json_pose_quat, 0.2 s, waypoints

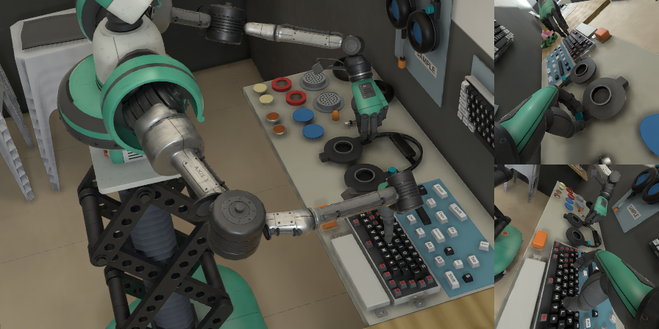R 446 -375 84, -1 1 -100, 34 94 1, 64, tips 15 7 125, 24 86 126, 7 86 126, -10 40 66, -22 39 59. L 546 -24 33, 0 0 -100, -1 100 0, 14, tips 16 -32 125, 24 -60 126, 7 -61 126, -10 -42 58, -22 -41 53. Base. Camera -58 -1369 1249, 16 73 -66, 95 -29 -9
{"right": {"position": [0.446, -0.375, 0.084], "rotation": [0.004, -0.170, -0.985, -0.006], "gripper": 0.064, "thumb": [0.015, 0.007, 0.125], "index": [0.024, 0.086, 0.126], "middle": [0.007, 0.086, 0.126], "ring": [-0.010, 0.040, 0.066], "little": [-0.022, 0.039, 0.059]}, "left": {"position": [0.546, -0.024, 0.033], "rotation": [0.001, -0.004, 1.000, -0.002], "gripper": 0.014, "thumb": [0.016, -0.032, 0.125], "index": [0.024, -0.060, 0.126], "middle": [0.007, -0.061, 0.126], "ring": [-0.010, -0.042, 0.058], "little": [-0.022, -0.041, 0.053]}, "base": [0.000, 0.000, 0.000]}

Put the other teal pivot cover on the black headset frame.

{"right": {"position": [0.446, -0.374, 0.084], "rotation": [0.002, -0.165, -0.986, -0.006], "little": [-0.021, 0.039, 0.059]}, "left": {"rotation": [0.001, -0.008, 1.000, 0.000], "gripper": 0.021, "thumb": [0.016, -0.028, 0.125], "index": [0.024, -0.064, 0.126], "middle": [0.007, -0.065, 0.126], "ring": [-0.010, -0.041, 0.059], "little": [-0.022, -0.041, 0.052]}}
